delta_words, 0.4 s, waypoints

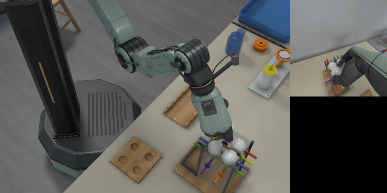R 228 884 549, 38 90 23, 10 21 -97, 22, tips 20 28 149, 20 84 151, 8 53 81, -13 50 71. Base. Camera 1903, -1 80 60, 100 1 0

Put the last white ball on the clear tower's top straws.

R down 26 near 2 cw 1 close 15t500506499i501493499m500499501r500500500 B500500500
